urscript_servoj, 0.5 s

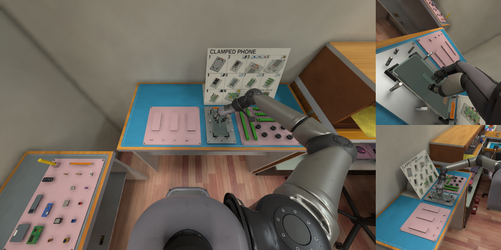R joints 76 59 89 85 -55 -63 -77, 486 -173 36, -2 7 -100, 1 100 7, 9, tips 13 28 105, 20 49 106, 6 50 105, -8 36 47. Torso joints 831. Base. Head 0 59. Camera 119 -2 603, 51 0 -86, 0 -100 0
servoj([1.3247, 1.0269, 1.5557, 1.4830, -0.9603, -1.0940, -1.3509])
rq_move(226)
set_thumb([0.013, 0.028, 0.105])
set_index([0.020, 0.049, 0.106])
set_middle([0.006, 0.050, 0.105])
set_ring([-0.008, 0.036, 0.047])
set_torso([0.831])
set_base([0.000, 0.000, 0.0000])
set_head([0.0017, 1.0292])

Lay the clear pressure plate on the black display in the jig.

servoj([1.3329, 1.0258, 1.5453, 1.4838, -0.9782, -1.0961, -1.3403])
rq_move(255)
set_thumb([0.016, 0.043, 0.100])
set_index([0.018, 0.041, 0.103])
set_middle([0.005, 0.044, 0.102])
